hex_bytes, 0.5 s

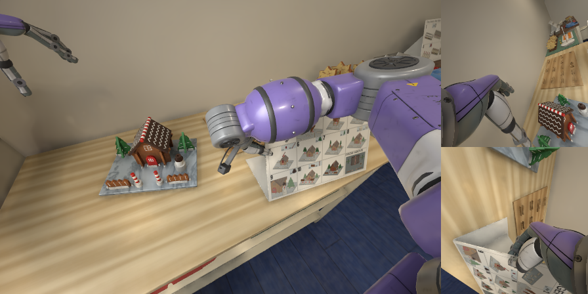R 140 359 333, 87 49 2, -30 50 81, 0, tips 15 38 124, 23 50 124, 7 50 125, -10 43 56. L -376 137 364, 11 97 24, -40 26 -88, 96, tips 15 12 123, 21 -106 124, 4 -106 125, -13 -107 122. Base. Camera 511, 0 71 70, 100 0 0

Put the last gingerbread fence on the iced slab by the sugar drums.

9F47DF5607997AE7BBFFF800800800800800800800800800800800800800800800800800800000800800800800800800800800800800800800800800800
